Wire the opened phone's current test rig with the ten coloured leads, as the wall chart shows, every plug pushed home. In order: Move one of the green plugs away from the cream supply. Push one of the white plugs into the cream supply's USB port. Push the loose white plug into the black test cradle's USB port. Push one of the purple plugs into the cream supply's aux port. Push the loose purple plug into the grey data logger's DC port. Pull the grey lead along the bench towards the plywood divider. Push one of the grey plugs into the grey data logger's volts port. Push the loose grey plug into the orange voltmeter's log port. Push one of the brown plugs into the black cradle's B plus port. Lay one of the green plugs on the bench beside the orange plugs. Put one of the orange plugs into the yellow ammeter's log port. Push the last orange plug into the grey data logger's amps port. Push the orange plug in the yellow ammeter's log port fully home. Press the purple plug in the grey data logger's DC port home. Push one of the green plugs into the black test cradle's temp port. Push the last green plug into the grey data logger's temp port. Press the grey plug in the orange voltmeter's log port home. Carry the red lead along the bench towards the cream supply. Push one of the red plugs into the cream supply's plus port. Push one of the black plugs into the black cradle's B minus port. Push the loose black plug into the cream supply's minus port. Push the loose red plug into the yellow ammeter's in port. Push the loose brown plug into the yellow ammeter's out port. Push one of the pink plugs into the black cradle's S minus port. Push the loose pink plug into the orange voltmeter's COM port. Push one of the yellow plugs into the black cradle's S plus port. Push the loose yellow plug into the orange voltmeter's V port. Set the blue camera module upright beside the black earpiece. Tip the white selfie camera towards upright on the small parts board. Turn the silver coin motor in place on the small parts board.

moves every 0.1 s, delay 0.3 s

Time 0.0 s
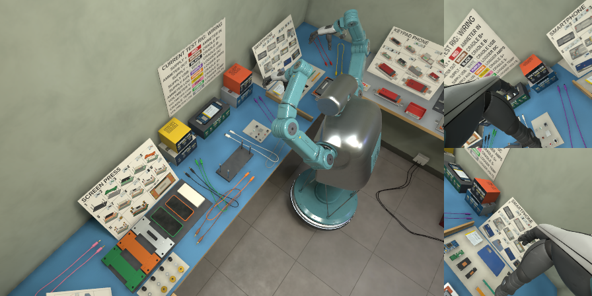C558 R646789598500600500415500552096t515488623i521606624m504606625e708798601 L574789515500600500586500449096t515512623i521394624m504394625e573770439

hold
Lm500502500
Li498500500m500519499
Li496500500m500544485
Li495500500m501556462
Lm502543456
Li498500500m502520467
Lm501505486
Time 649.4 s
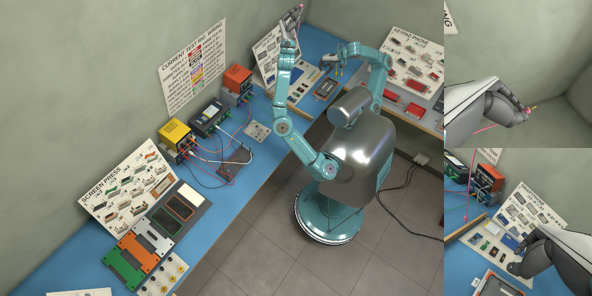C558 R653814571498600497429500570011t515529624i515565625m506544574e732803572 L586693536564438546558500419001t516466625i516445626m506454563e573783453

hold
hold
hold
hold
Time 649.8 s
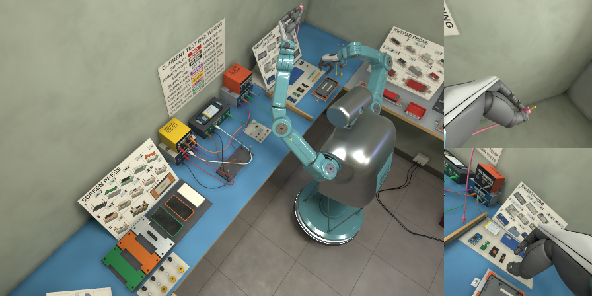C558 R653814571498600497429500570011t515529624i515565625m506544574e732803572 L586694536564439546558500419001t516466625i516445626m506454563e572784453

hold
hold
hold
hold
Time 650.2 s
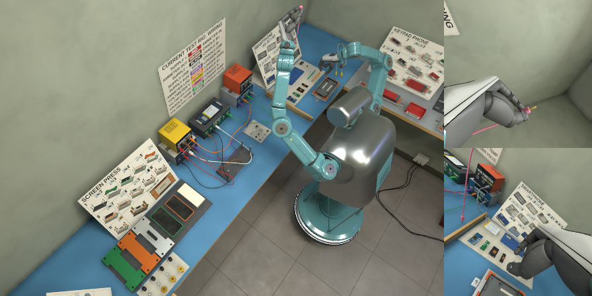C558 R653814571498600497429500570011t515529624i515565625m506544574e732803572 L586694536564439546558500419001t516466625i516445626m506454563e572784453

hold
hold
hold
hold
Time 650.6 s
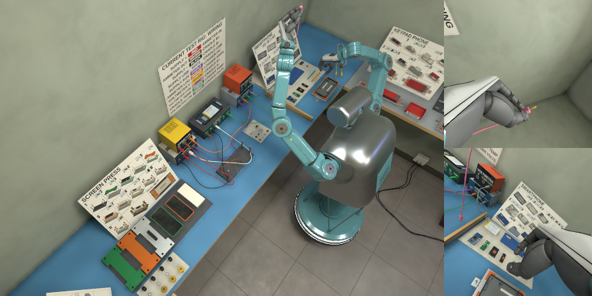C558 R653814571498600497429500570011t515529624i515565625m506544574e732803572 L586694536564439546558500419001t516466625i516445626m506454563e572784453

hold
hold
hold
hold
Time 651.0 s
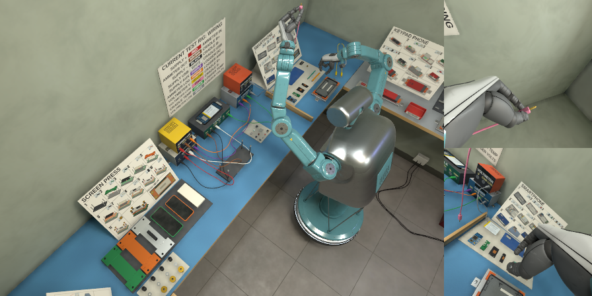C558 R653814571498600497429500570011t515529624i515565625m506544574e732803572 L586694536564439546558500419001t516466625i516445626m506454563e572784453

hold
hold
hold
hold
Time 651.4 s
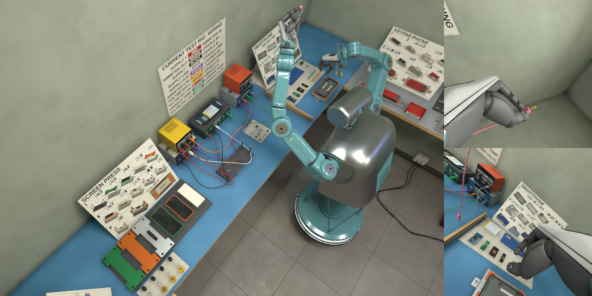C558 R653814571498600497429500570011t515529624i515565625m506544574e732803572 L586694536564439546558500419001t516466625i516445626m506454563e572784453

hold
hold
hold
hold
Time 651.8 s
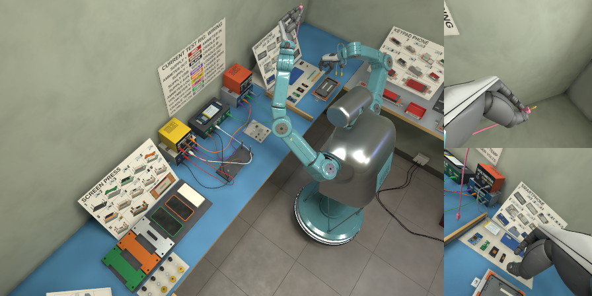C558 R653814571498600497429500570011t515529624i515565625m506544574e732803572 L586694536564439546558500419001t516466625i516445626m506454563e572784453

L501505500499500501500
L501511499498500503500
L502516498497501504500
L504519497496502505500
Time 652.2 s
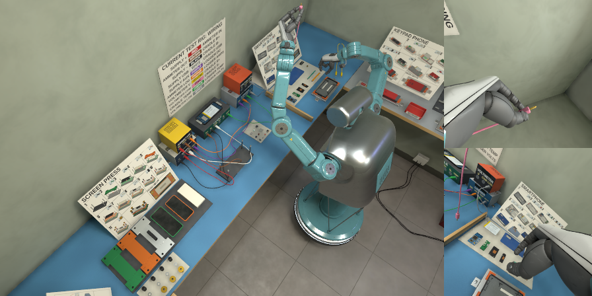C558 R653814571498600497429500570011t515529624i515565625m506544574e732803572 L586695536565440547558500419001t516466625i516445626m506454563e572784452

L509521495496503508500
L514520493495504509500
L517520492494506510500t500489496i502511496
L518520491494507510500t500487496i502512496
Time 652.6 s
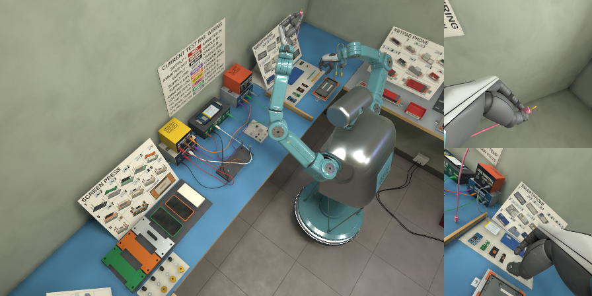C558 R653814571498600497429500570011t515529624i515565625m506544574e732803572 L589704534571449548556501417001t516466625i516445626m506454563e567788450

L518521491494507510500t500485495i502514495
L518521491495506510500t501484495i503516494
L518523490495506511500t501482494i503518493
L518524490494507511500t502481493i504520491
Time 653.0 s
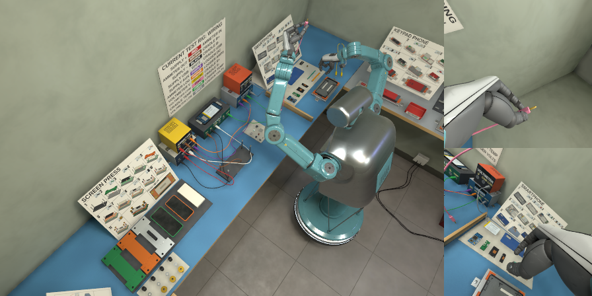C558 R653814571498600497429500570011t515529624i515565625m506544574e732803572 L596712531580461545549500413001t515465624i516445626m506454563e564792448

L518526489495507511500
L518528488495506511500
L518530487495506511500
L517532486496506511500
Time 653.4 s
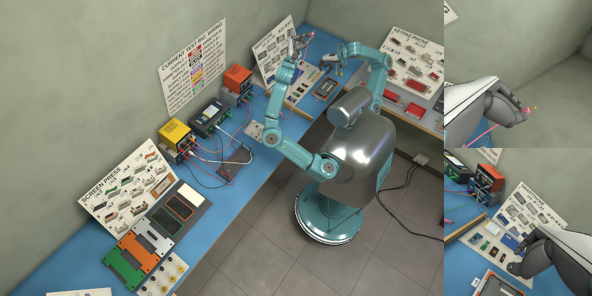C558 R653814571498600497429500570011t515529624i515565625m506544574e732803572 L604723526589478540541501409000t515465624i516445626m506454563e561796446

L516533486496506511500
L514533485496506511500
L511534483495505513500
L505535480495504515500
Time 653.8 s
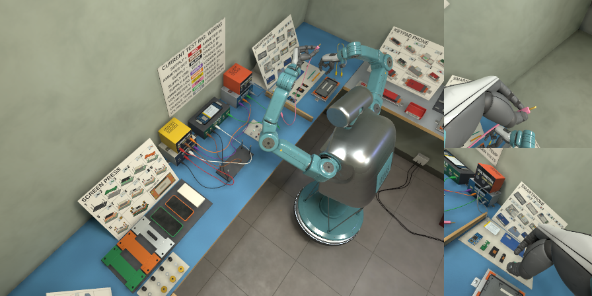C558 R653814571498600497429500570011t515529624i515565625m506544574e732803572 L612737520594494533533501406000t515465624i516445626m506454563e558801443

L497534478494502516500
L491532476494501517500
L485530475494500518500
L480529475494499518500
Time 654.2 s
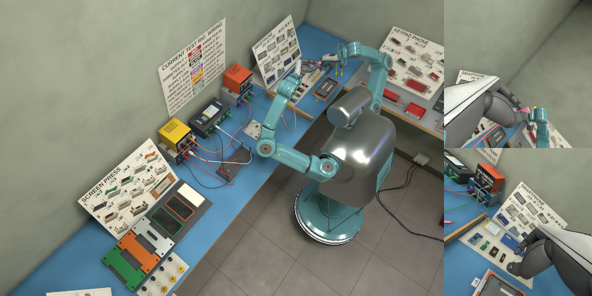C558 R653814571498600497429500570011t515529624i515565625m506544574e732803572 L614752512595516528528500404000t515465624i516445626m506454563e554805437

L478529475494498518500
L478528475494497518500
L478526475494496518500
L476525476493496517500
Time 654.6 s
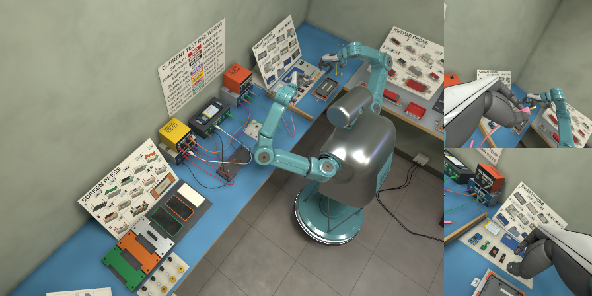C558 R653814571498600497429500570011t515529624i515565625m506544574e732803572 L606766501587541527530500405000t515465624i516445626m506454563e552807427

L474523477492494516500
L473521477492493515500
L472518478493491514500
L470516479492490513500t503481493i503519492
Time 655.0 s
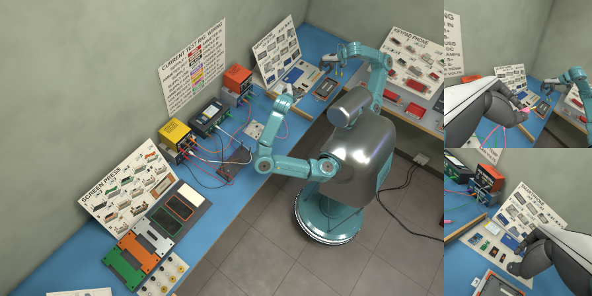C558 R653814571498600497429500570011t515529624i515565625m506544574e732803572 L595778491572564528537499407000t515465624i516445626m506454563e550807417

L469515480492489513500
L469515480492489512500e503497479
L470515480492489512500t505482493i494519491e504496479
L470514481492489512500t506489497i492511495
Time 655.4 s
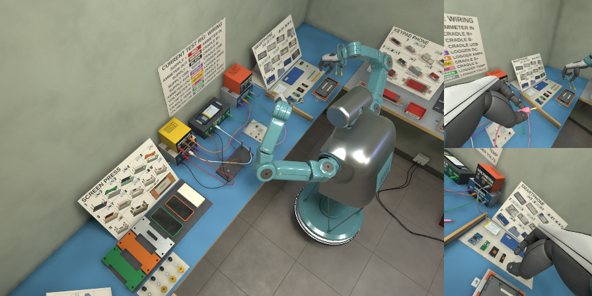C558 R653814571498600497429500570011t515529624i515565625m506544574e732803572 L582785482554579529550497414000t513464624i526447626m506454563e551806407

L471513482493489512500t508489497i493514494
L473513483493490511500t510487496i498518492
L478510486495492509500t511488496i500516493
L485507491496495506500t510492499i501511496
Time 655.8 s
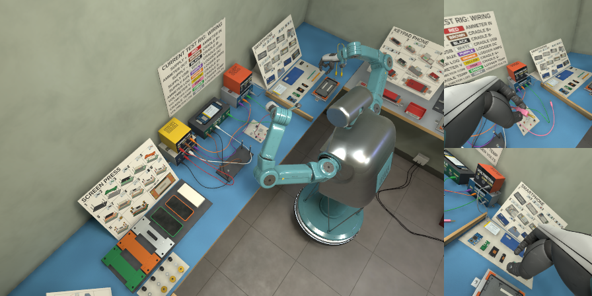C558 R653814571498600497429500570011t515529624i515565625m506544574e732803572 L568792473535590527564498423000t506461622i519447626m506454563e552806399

L493504496t510495499i499508497
L498501499499499501500t510493499i499507497
Lt508491498
Lt505489497
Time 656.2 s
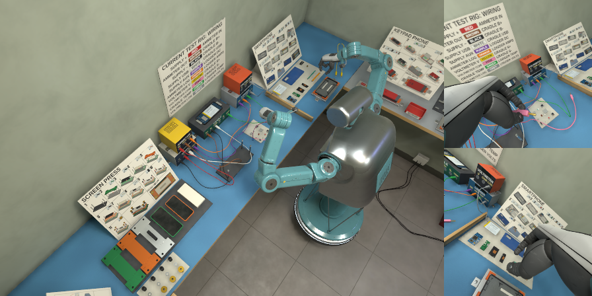C558 R653814571498600497429500570011t515529624i515565625m506544574e732803572 L561795469525594524570500429000t507464623i518447626m506454563e553806395

hold
Lt503490497
hold
hold
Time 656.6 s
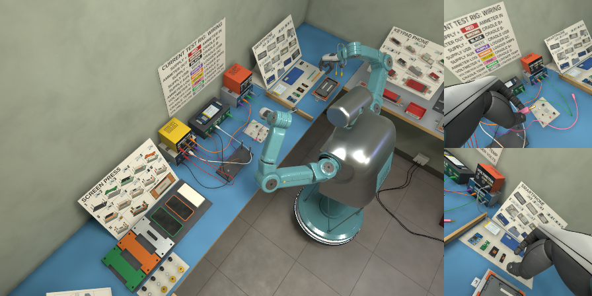C558 R653814571498600497429500570011t515529624i515565625m506544574e732803572 L561795469524594524570500429000t509465624i517445626m506454563e553806395

hold
hold
hold
R495501496500501501500
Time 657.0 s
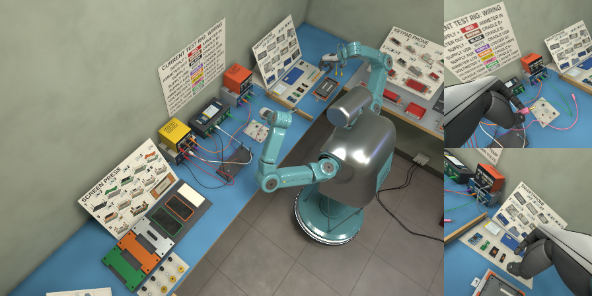C558 R653814571498600497429500570011t515529624i515565625m506544574e732803572 L561795469524594524570500429000t508465624i517446626m506454563e553806395

R488502491499501501500
R479504484498502502500
R471505478497503503500
R462507471496505505500
R455508466496505506500e460480502
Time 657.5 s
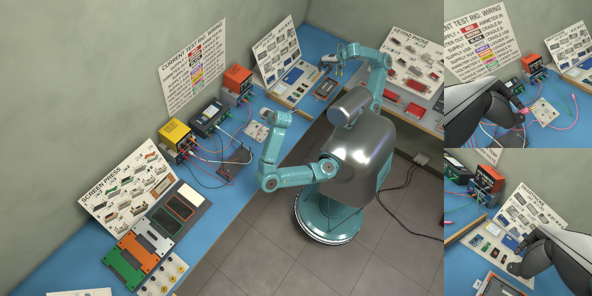C558 R650814569496600496430500571011t515529624i515565625m506544574e728801573 L561795469524594524570500429000t508465624i517446626m506454563e553806396

R451509463496505506500e455477499
R451508462496506506500
R451508462495506506500
R451509462495506507500
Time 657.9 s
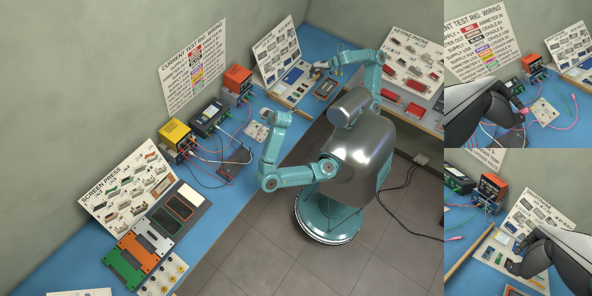C558 R633817556489599492435499576011t515529624i515565625m506544574e712793574 L561795469524594524570500429000t508465624i517446626m506454563e553806396

R450509462495506507500e447486485
R451509462495506507500e448488481
R452510463496505506500e449493479
R454513465496505506500e451496476
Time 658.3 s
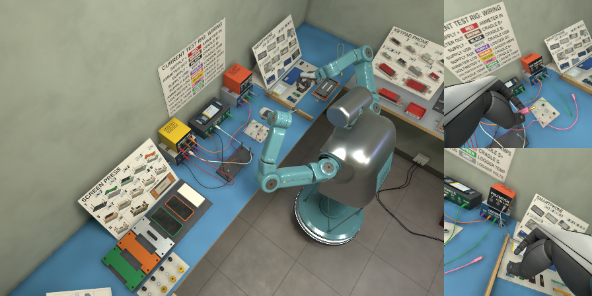C558 R611821540480597487442499581011t515529624i515565625m506544574e689786570 L561795469524594524570500429000t508465624i517446626m506454563e553806396

R458516467496506506500e455502477
R462519470496506507500e459507478
R466524474497506506500e464510480
R470526477497505506500e469509480
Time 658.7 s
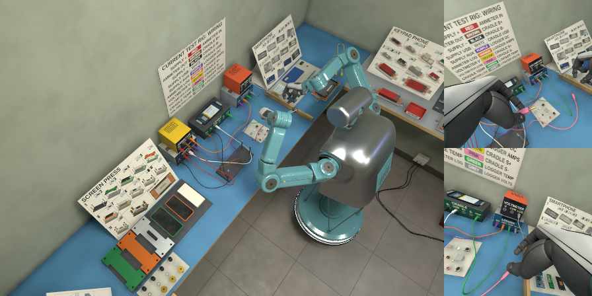C558 R591826524471594483449500586011t515529624i515565625m506544574e668784560 L561795469524594524570500429000t508465624i517446626m506454563e553806396

R474527479498505505500e471512481
R477527480498505505500
R478528481498504505500
R480526483498504505500
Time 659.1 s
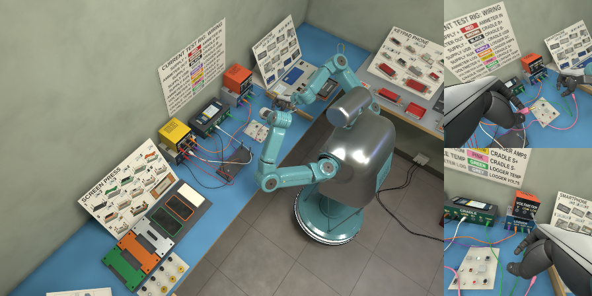C558 R575837512461590482457500590011t515529624i515565625m506544574e654789552 L561795469524594524570500429000t508465624i517446626m506454563e553806396

R484520487498503503500
R489514491499502502500e488514492
R495507496e494509497
R499502499500501501500e498505500
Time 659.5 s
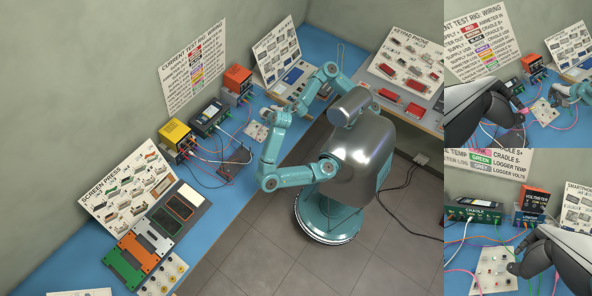C558 R567847505455587481462500592011t515529624i515565625m506544574e645795545 L561795469524594524570500429000t508465624i517446626m506454563e553806396

hold
hold
hold
R500500500
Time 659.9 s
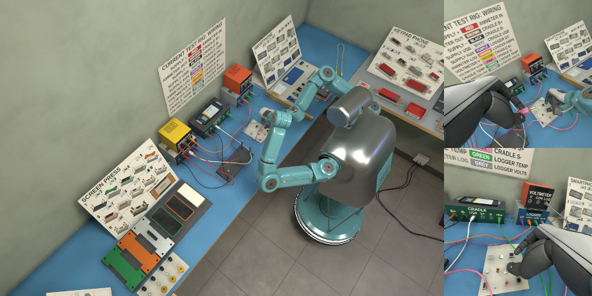C558 R565849504453587482463500593011t515529624i515565625m506544574e643798544 L561795469524594524570500429000t508465624i517446626m506454563e553806395

L500500500
L499500501
L497500502
L496500503
L495500504
L494500505
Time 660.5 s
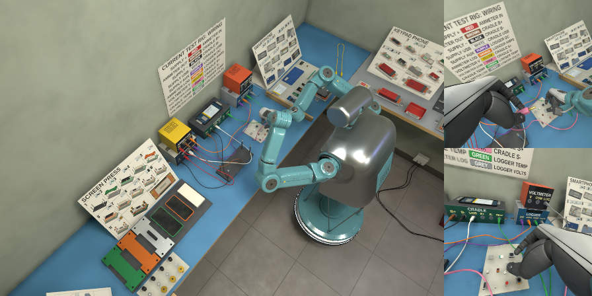C558 R565849504453587482463500593011t515529624i515565625m506544574e643798544 L561795469524594524570500429000t508465624i517446626m506454563e553806396

L494500506
L493500506
L494500506
L495500505
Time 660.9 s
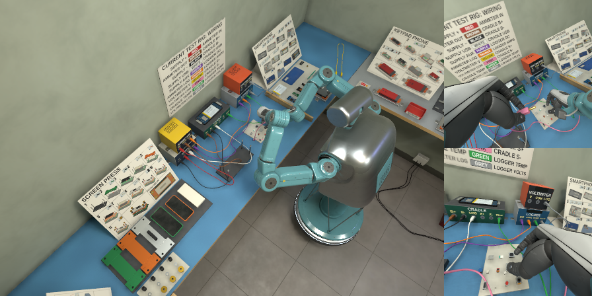C558 R565849504453587482463500593011t515529624i515565625m506544574e643798544 L558795471524594524570500429000t508465624i517446626m506454563e552806397

L496500503
L497500502
L498500501
L499500501
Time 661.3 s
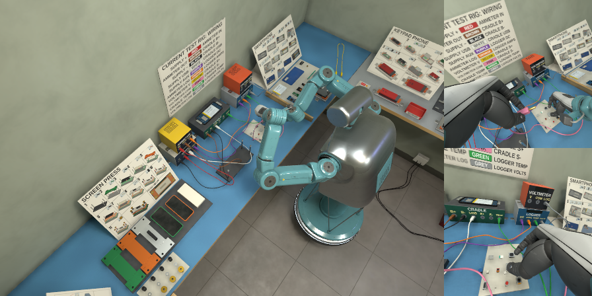C558 R565849504453587482463500593011t515529624i515565625m506544574e643798544 L556795473524594524570500429000t508465624i517446626m506454563e552806399

hold
hold
hold
hold
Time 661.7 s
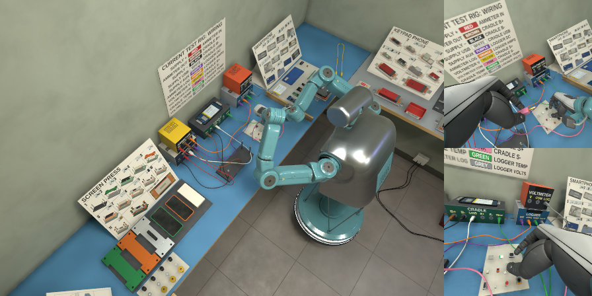C558 R565849504453587482463500593011t515529624i515565625m506544574e643798544 L555795474524594524570500429000t508465624i517446626m506454563e552806399

L499500501
L499500502
L498500503
L497500505
L495500507
L494500508
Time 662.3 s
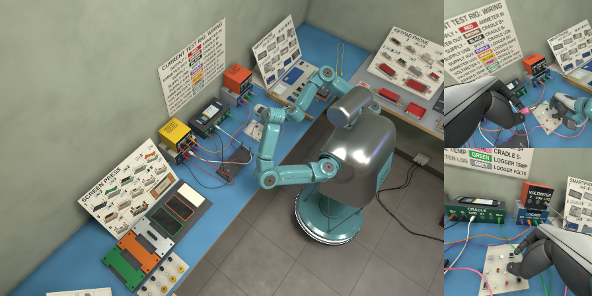C558 R565849504453587482463500593011t515529624i515565625m506544574e643798544 L555795475524594524570500429000t508465624i517446626m506454563e552806400

L494500508
L494500508
L494500508
L494500508
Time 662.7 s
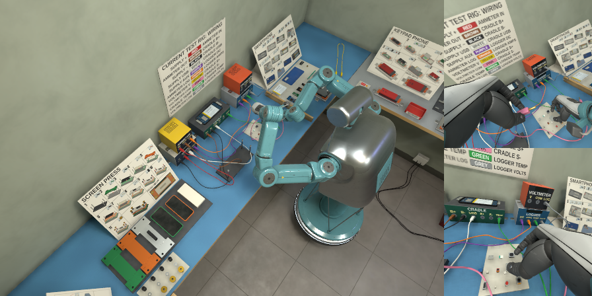C558 R565849504453587482463500593011t515529624i515565625m506544574e643798544 L553795478524594524570500429000t508465624i517446626m506454563e552806402

L495500507
L496500506
L498500504
L498500502
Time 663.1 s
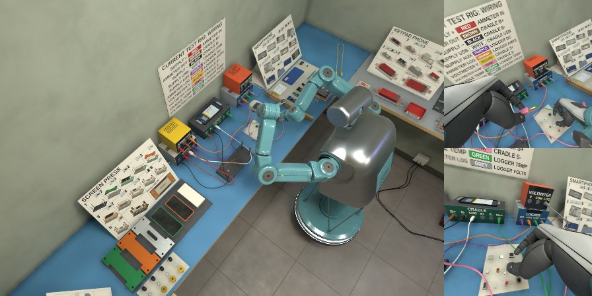C558 R565849504453587482463500593011t515529624i515565625m506544574e643798544 L550795481524594524570500429000t508465624i517446626m506454563e551806405

L499500501
hold
hold
hold
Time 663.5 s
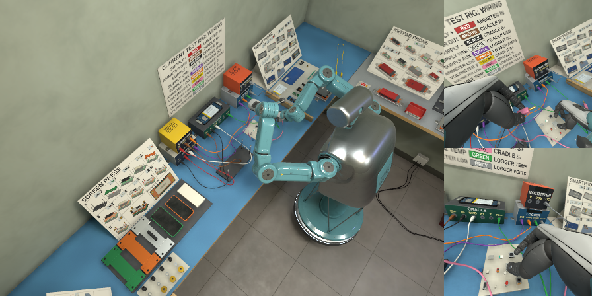C558 R565849504453587482463500593011t515529624i515565625m506544574e643798544 L549795482524594524570500429000t508465624i517446626m506454563e551805406

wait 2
R497501498500496499500
R495501496501492499500e498509503
R492502493502488498500e498513505
R489503492503484497500e497513503
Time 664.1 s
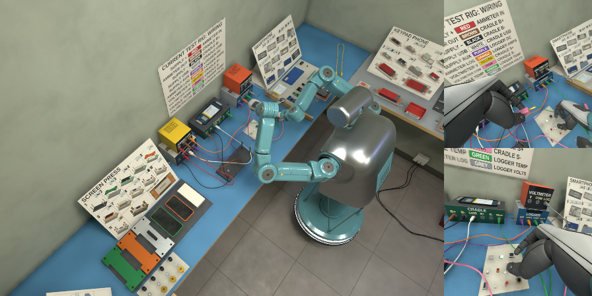C558 R564849503454587481461500592011t515529624i515565625m506544574e643798544 L549795482524594524570500429000t508465624i517446626m506454563e551805406

R487503490503482497500e497515503
R487503489503481497500e496517502
R486504489503481496500
R486504489503481496500
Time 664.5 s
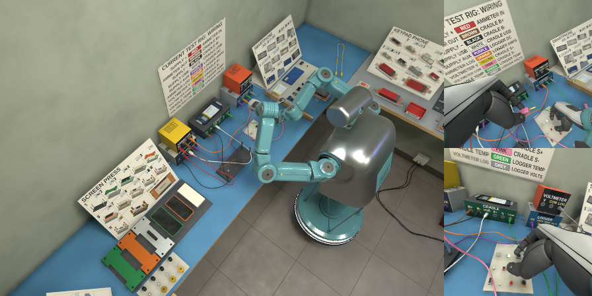C558 R561851500463589475443499582011t515529624i515565625m506544574e642804545 L549795482524594524570500429000t508465624i517446626m506454563e551806406

R487504489502482497500
R488506489502484498500
R489508490502488498500
R491510491502492499500
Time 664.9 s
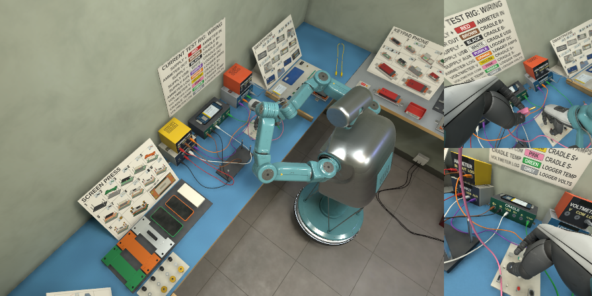C558 R555852495476592471423500563011t515529624i515565625m506544574e640808544 L549795482524594524570500429000t508465624i517446626m506454563e551806406

R493510492501496500500
R494510493500498500500
R494510494500499500500
R495511493500499500500
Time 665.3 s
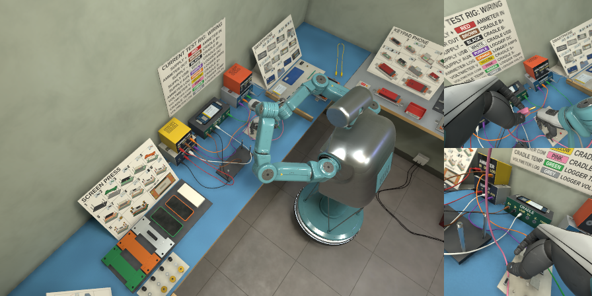C558 R551857491482594470415500552011t515529624i515565625m506544574e637810541 L549795482524594524570500429000t508465624i517446626m506454563e551806406

R495510494501499500500
R496508495e496510494
R497505497
hold
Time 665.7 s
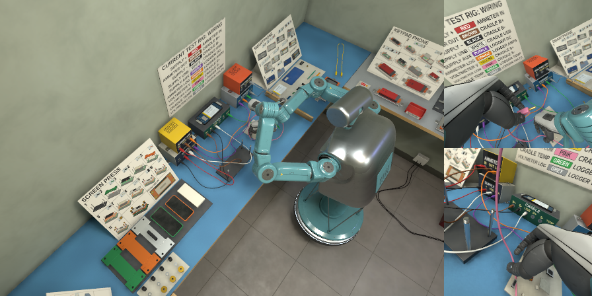C558 R549861488482594471414500551011t515529624i515565625m506544574e635813538 L549795482524594524570500429000t508465624i517446626m506454563e551806406

hold
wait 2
R499499501
R498499503
R497500504
